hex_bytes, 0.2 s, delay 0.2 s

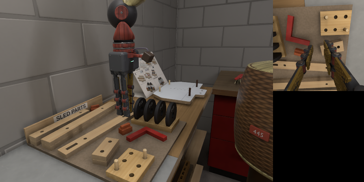R -38 217 528, 0 100 1, -49 1 -87, 29. Base. Camera 390, -1 29 96, 100 3 0

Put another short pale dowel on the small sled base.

8719E08C4800800800C80800800800
